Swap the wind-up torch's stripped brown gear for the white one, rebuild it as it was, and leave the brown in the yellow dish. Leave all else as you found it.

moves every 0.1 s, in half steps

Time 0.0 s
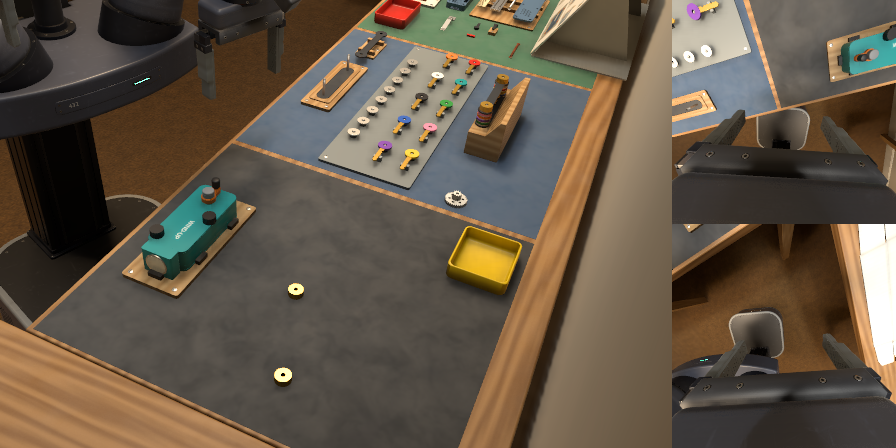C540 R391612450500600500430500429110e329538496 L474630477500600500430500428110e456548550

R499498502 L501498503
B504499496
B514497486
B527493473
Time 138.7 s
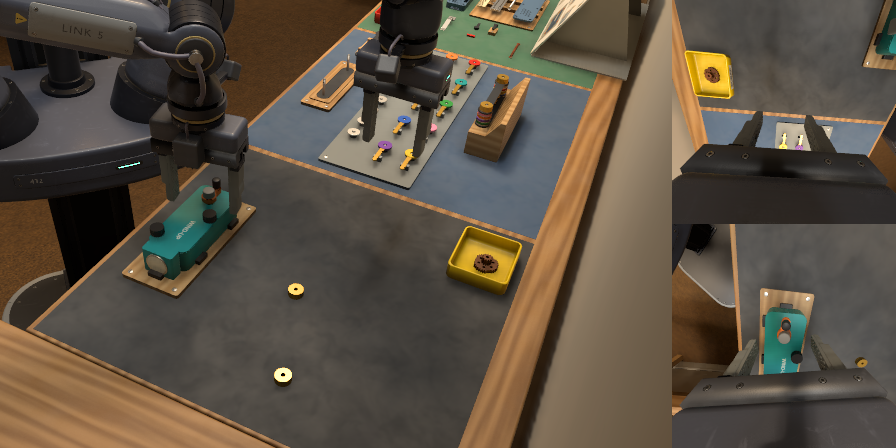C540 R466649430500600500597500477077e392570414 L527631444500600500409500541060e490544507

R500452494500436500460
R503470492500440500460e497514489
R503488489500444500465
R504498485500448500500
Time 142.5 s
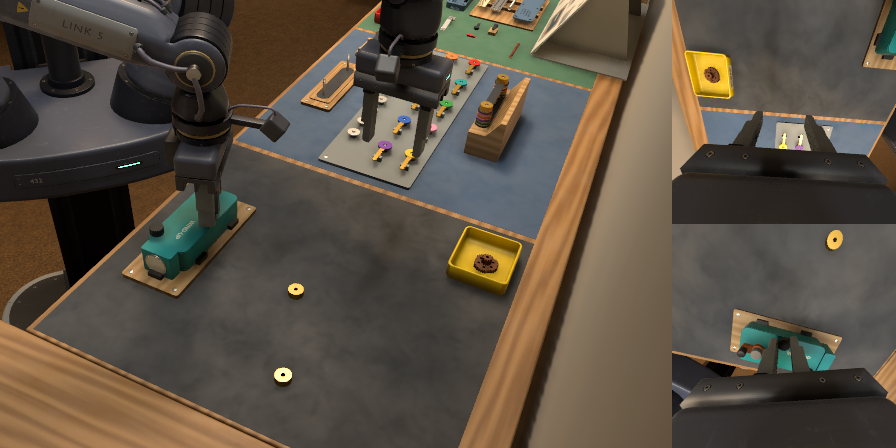C540 R469650423500600500483500401017e395565420 L527631444500600500409500541060e490543507

R497498503500616500500
R497498503500618500500
R497498500500618500500
R497498500500614500500e507486524
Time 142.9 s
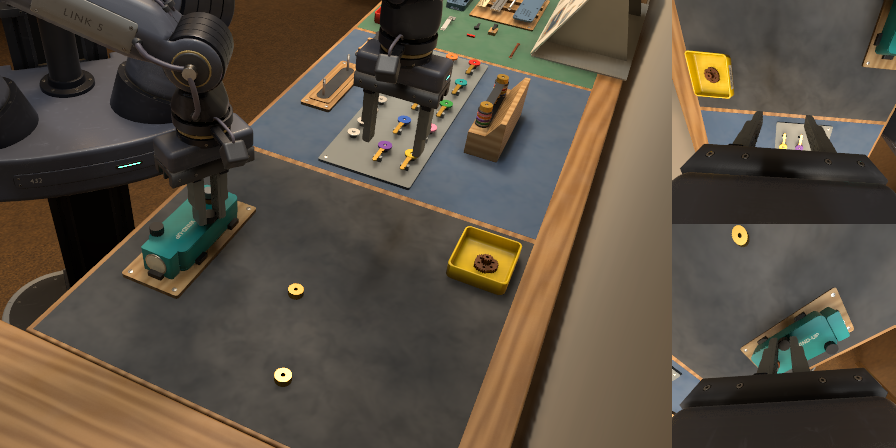C540 R469650423500600501414500448017e396560426 L527631444500600500409500541060e490543507

R497498500500614500500
R499498501500616500500
R499498501500618500500
R499498501499616499500
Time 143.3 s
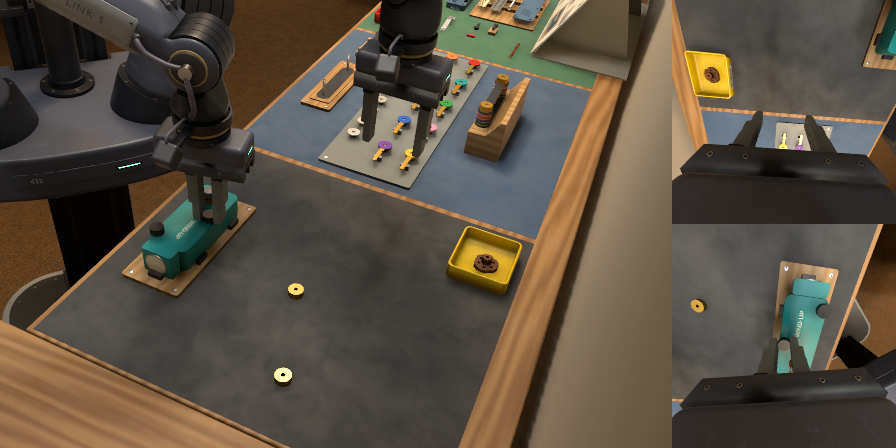C540 R469650423500600500405500531017e398557433 L527631444500600500409500541060e490544507

R497498500499616499500e511486528
R497498500500614500500
R497498500500614500500
R499498501500592500500
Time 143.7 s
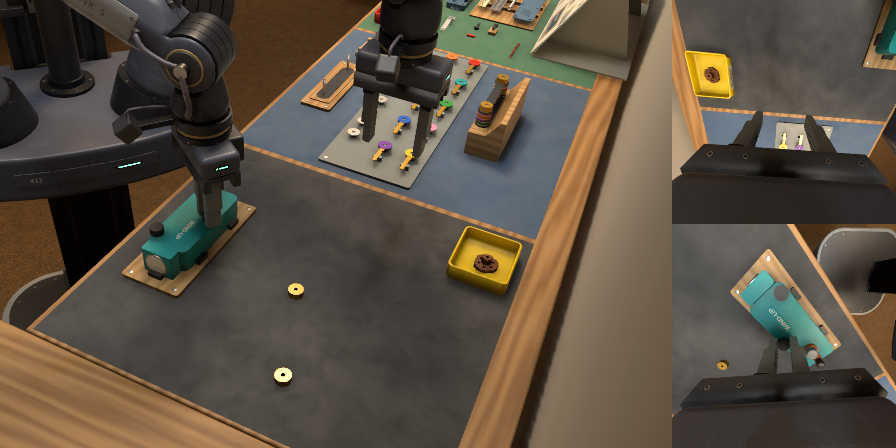C540 R469650423500600500459500591017e401554439 L527631444500600500409500541060e490543507

R499498501499546499500
hold
hold
R497498500500500500510
hold
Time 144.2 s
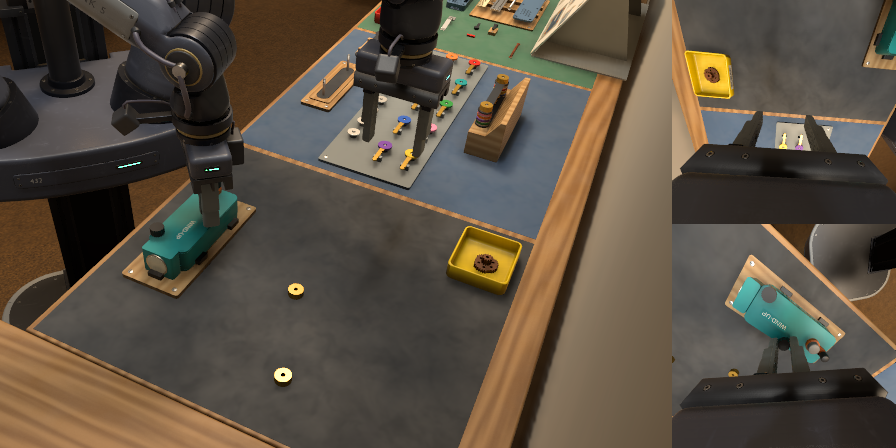C540 R469650423500600500470500595017e402554441 L527631444500600500409500541060e490543507

hold
hold
hold
hold
R499500501500492500500
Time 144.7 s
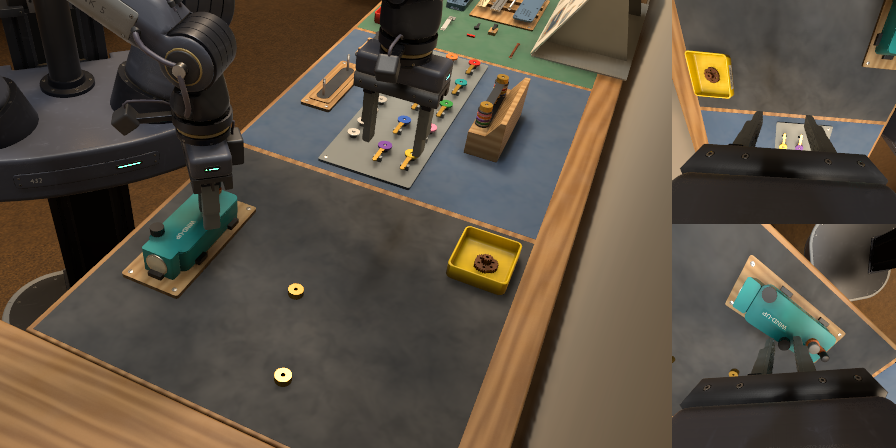C540 R469649423500600500470500595027e402554441 L527631444500600500409500541060e490543507

R497500503500450500500
R496498501500406500500
R497498500500382500500e485514459
R497498500500378500500
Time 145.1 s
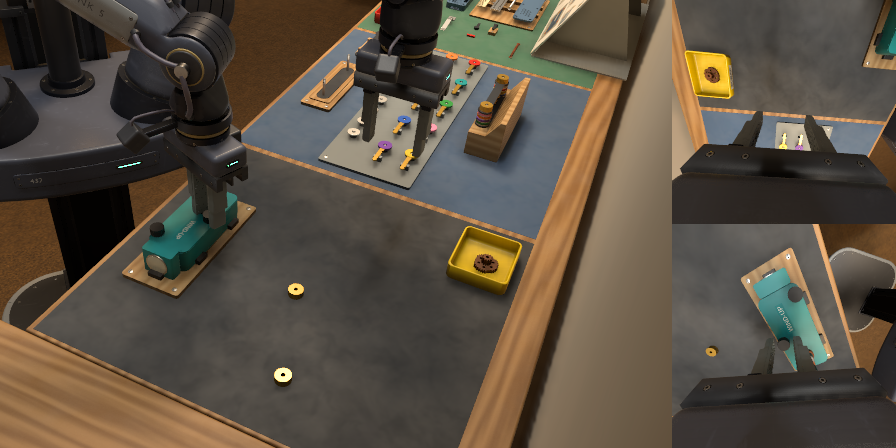C540 R468649423500600500431500572027e400555436 L527631444500600500409500541060e490543507

R499500501500376500500
R499498501500380500500
R499498501500376500500
R496498501500378500500e489524463
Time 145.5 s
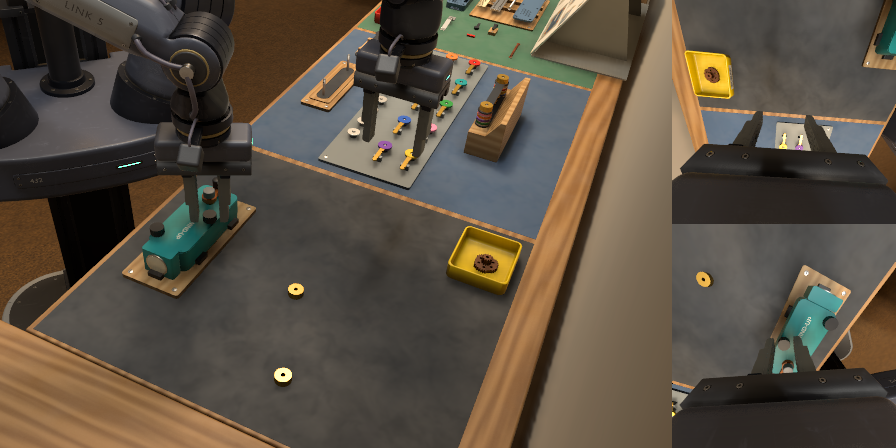C540 R469649423500600500402500479027e397558429 L527631444500600500409500541060e490543507

R496500501500378500500
R497500500500378500500
R499498501500376500500
R499498501500378500500
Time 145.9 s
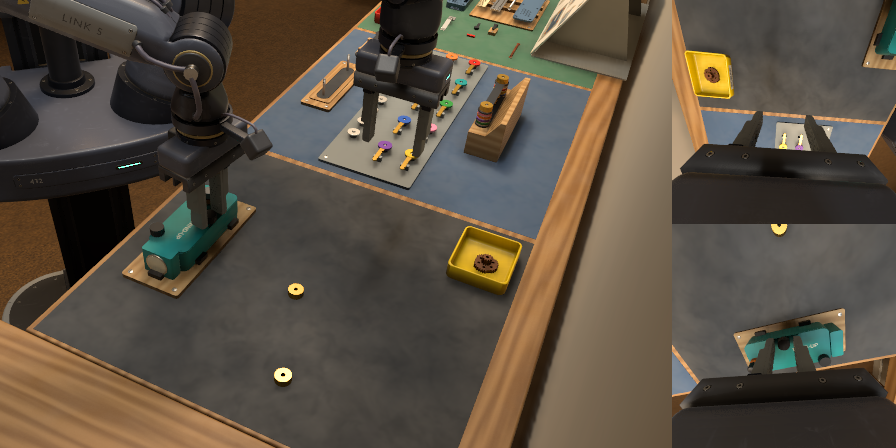C540 R468650423500600500456500410027e395563423 L527631444500600500409500541060e490544507

R499498501500380500500e493526470
R497500500500378500500
R497500500500378500500
R499498501500378500500
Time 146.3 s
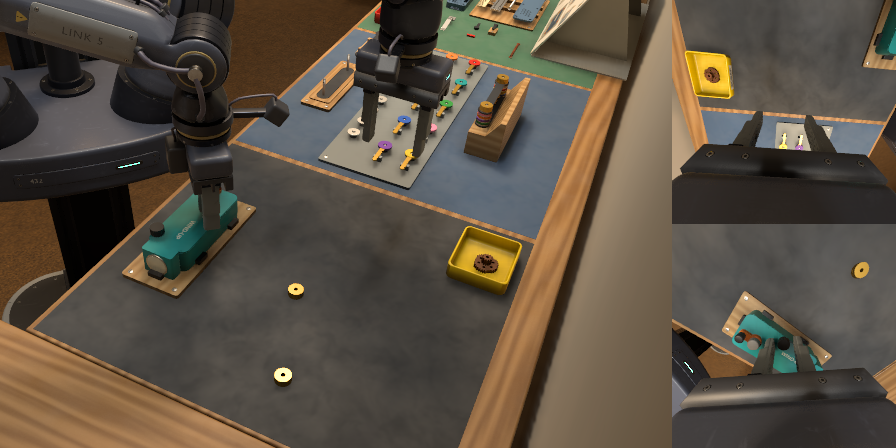C540 R469650423500600500541501409027e394568417 L527631444500600500409500541060e490544507

R497498503500376500500e496528476
R499498501499376499500
R497500500499380499500
R499500501500380500500e497528480
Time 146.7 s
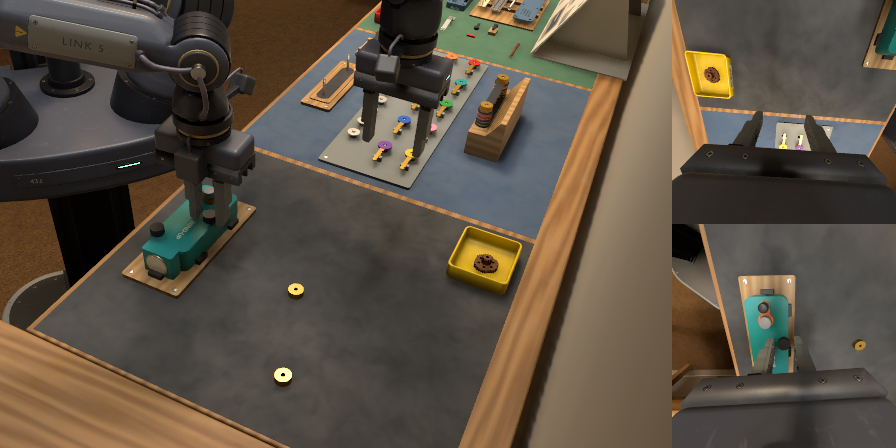C540 R469649423500600500594500465027e393573413 L527631444500600500409500541060e490543507

R497498503500378500500
R497498500500386500484
R497498500499428499500
R497500500500472500500
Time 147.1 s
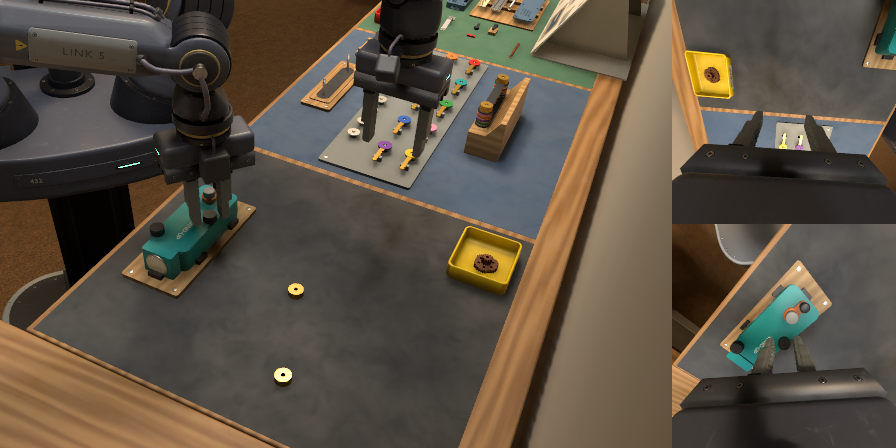C540 R469650423500600500588500548027e393578409 L527631444500600500409500541060e490543507

hold
R499498501500500500500
hold
R499498501499508499500e500504497
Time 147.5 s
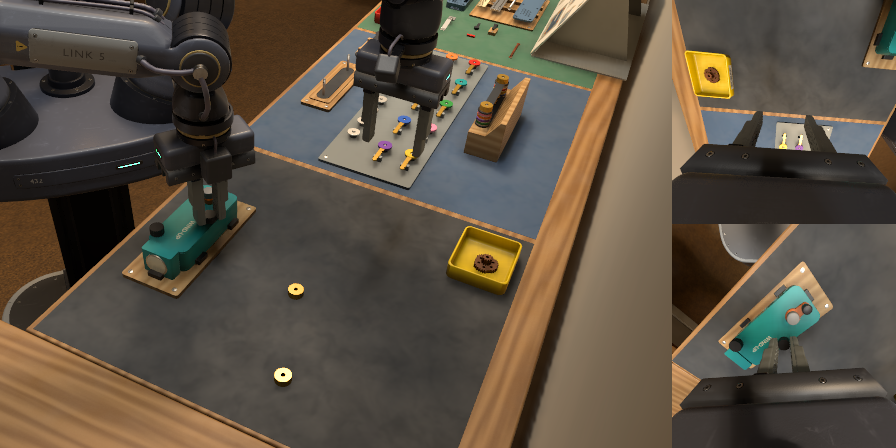C540 R469650423500600500586500551016e393578409 L527631444500600500409500541060e490543507

R497498503500550500493e500496503
R497498503500596500500
R499498501500620500500
R497498500500620500500e503478517
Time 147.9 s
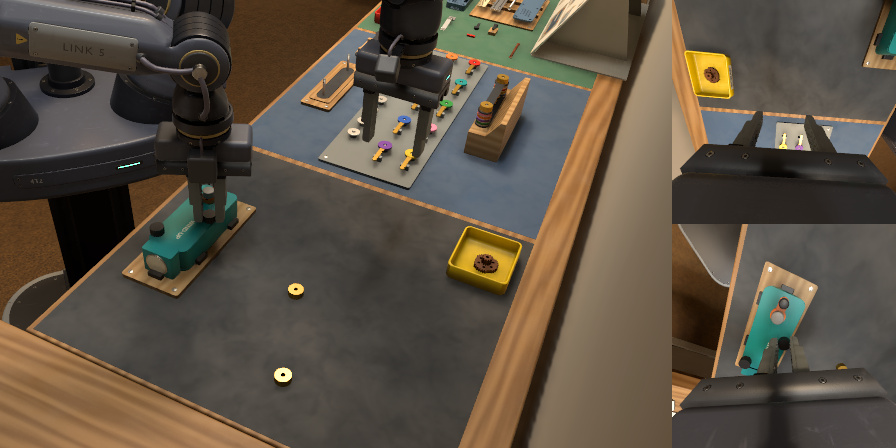C540 R469650423499600500600501495016e393575412 L527631444500600500409500541060e490544507

R497498500500620500500
R497498500500622500500
R499498501500624500500e505476520
R499498501500624500500
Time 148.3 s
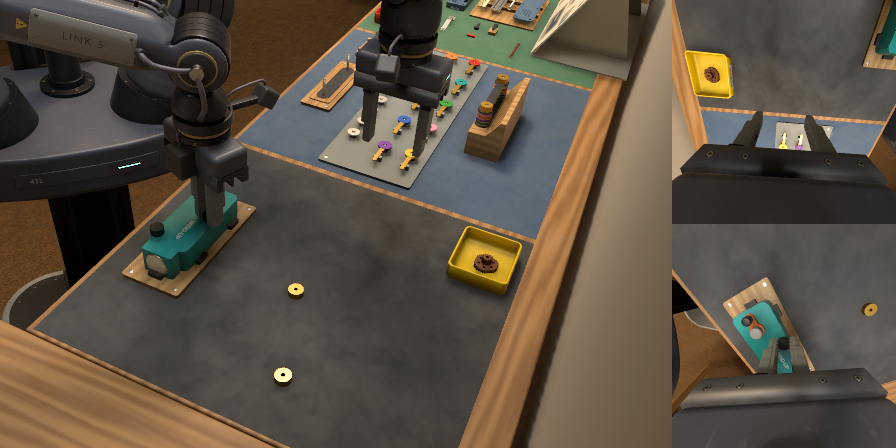C540 R468650423499600500568500427016e394570416 L527631444500600500409500541060e490544507

R499498501500624500500
R497498500500622500500
R497498500500622500500e505480523
R497498500500622500500
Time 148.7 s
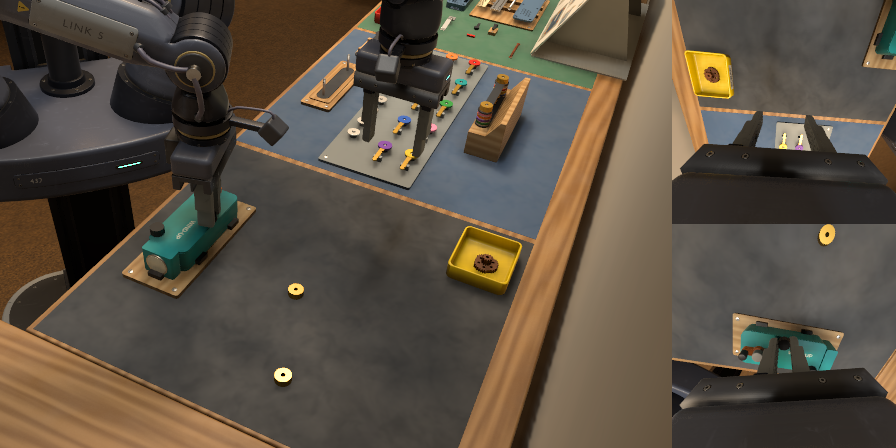C540 R469650423500600500474500403016e395564421 L527631444500600500409500541060e490544507

R499498501500622500500
R497498500500622500500
R499498501500622500500e508482526
R497498500500622500500
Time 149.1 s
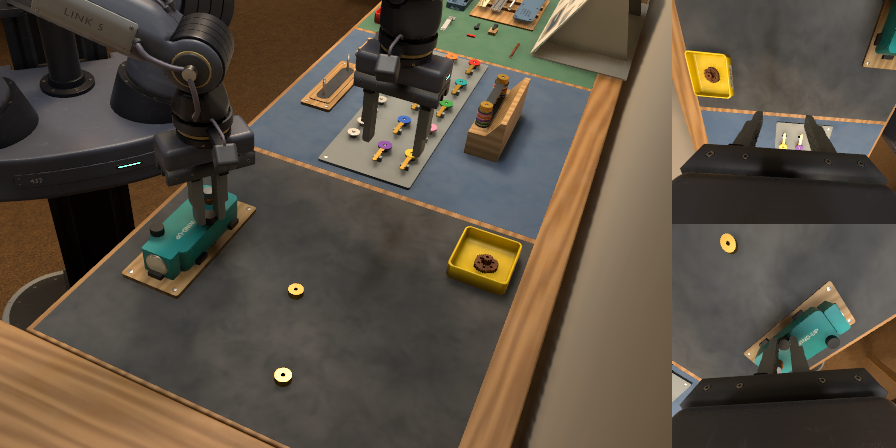C540 R469650423500600501408500460016e397560427 L527631444500600500409500541060e490543507

R499498501499622499500
R497498500499624499500
R499498501500624500500
R497498500500622500500e512490530
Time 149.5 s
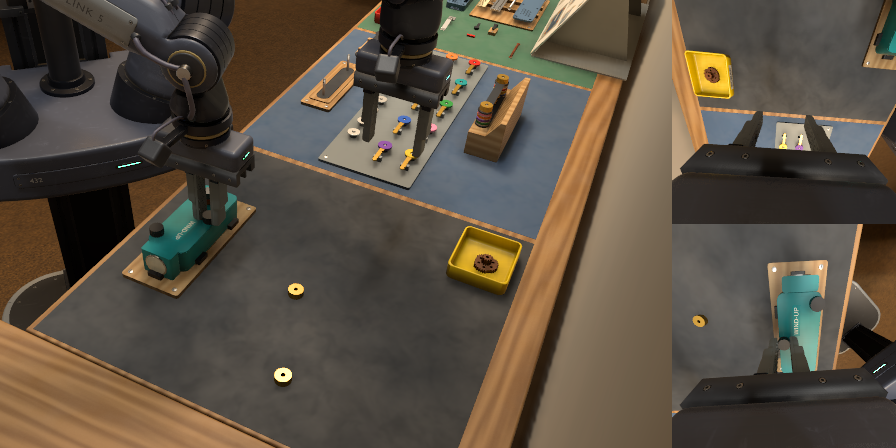C540 R469650423500600500412500548016e399556435 L527631444500600500409500541060e490543507

R499498501500620500500
R497498500500616500500
R496498501500572500500
hold
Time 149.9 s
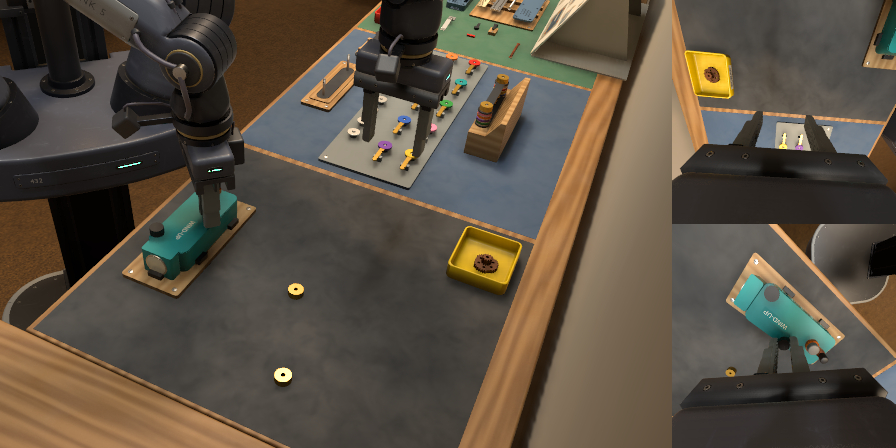C540 R469650423500600500465500594016e401554441 L527631444500600500409500541060e490544507

R497498500500504500500
R499498501
hold
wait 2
R497498500500500500510
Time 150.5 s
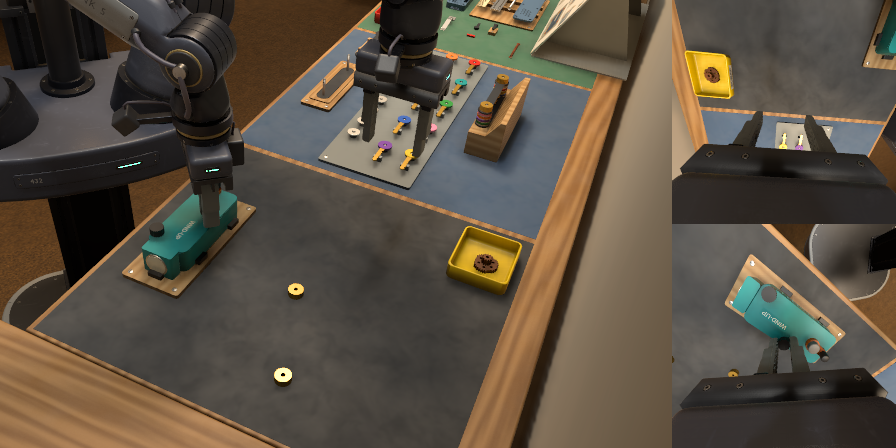C540 R469650423500600500470500595016e401554441 L527631444500600500409500541060e490544507

hold
hold
hold
R497500503500472500500
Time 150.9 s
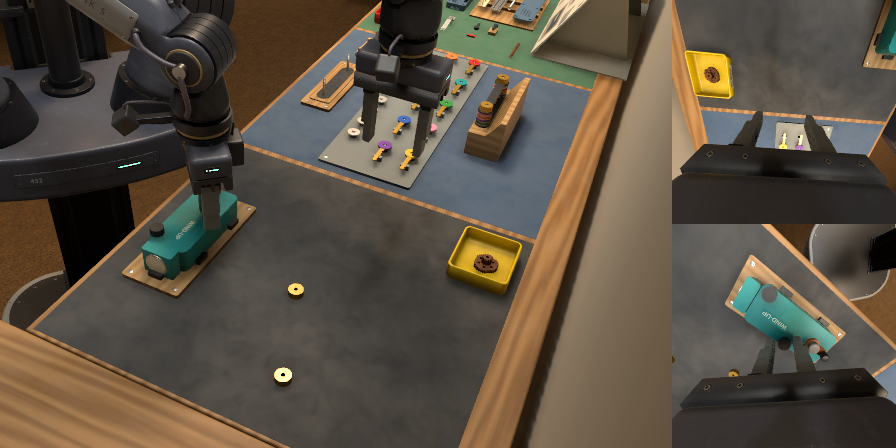C540 R469650423500600500470500595026e401554441 L527631444500600500409500541060e490544507

R497500503500426500500
R496500501500392500500e486512463
R497498500500378500500
R497498500500378500500
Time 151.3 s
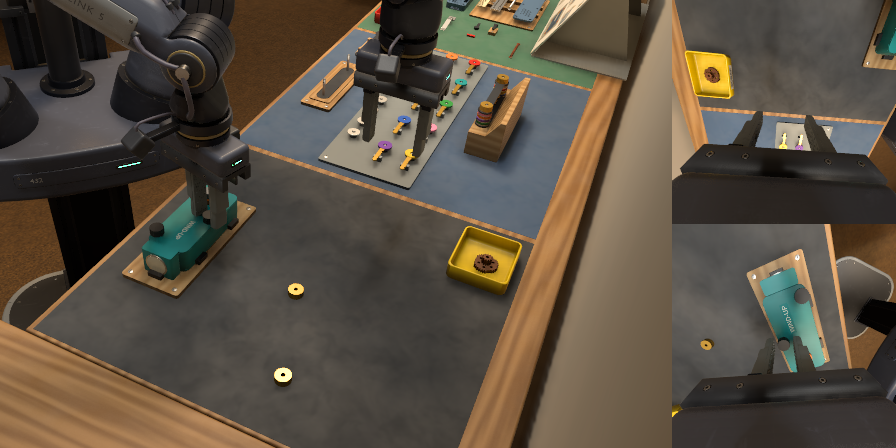C540 R468650423500600500417500555026e399556435 L527631444500600500409500541060e490543507

R499498501500376500500
R499498501500376500500
R497498503500378500500e488522462
R497500503500376500500
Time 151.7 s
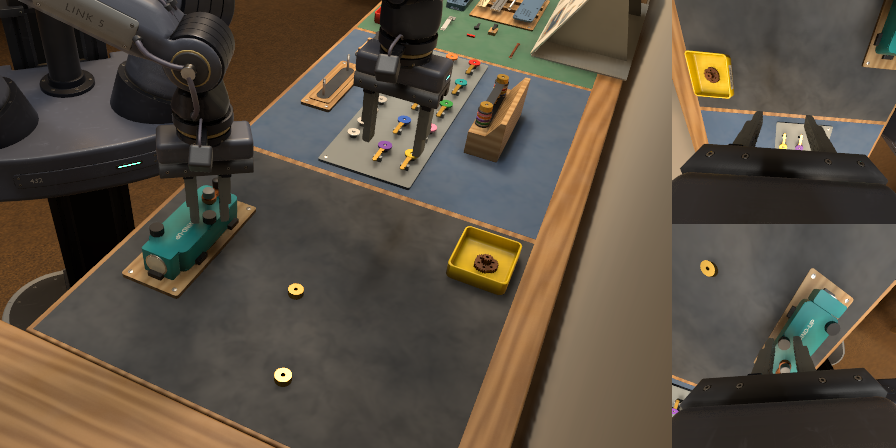C540 R469650423500600500405500468026e397559428 L527631444500600500409500541060e490543507

R497500500500378500500
R499498501500378500500
R499498501500380500500
R497498500500378500500e492528469
